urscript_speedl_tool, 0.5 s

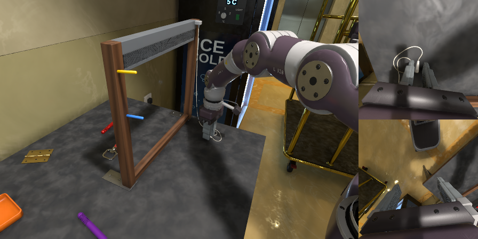R 459 171 519, 0 100 0, -88 0 -48, 94. L 134 482 658, 0 100 -1, -61 -1 -79, 24. Camera 1296, 2 54 84, 100 -4 0

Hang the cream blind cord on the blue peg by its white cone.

speedl(in_tool([0.000, 0.000, 0.000, 0.00, 0.00, 0.00]), a=5) # right
rq_move(0) # right
speedl(in_tool([0.001, -0.001, -0.001, 0.00, -0.01, -0.01]), a=5) # left
rq_move(209) # left
